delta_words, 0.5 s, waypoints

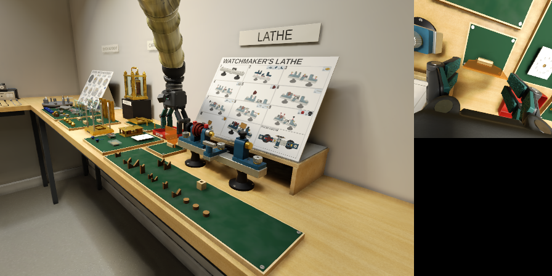R -120 234 895, 0 100 0, -69 0 73, 94. Base. Camera 305, 1 29 96, 100 -3 0

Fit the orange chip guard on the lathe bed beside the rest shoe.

R left 1 close 53 B500500500
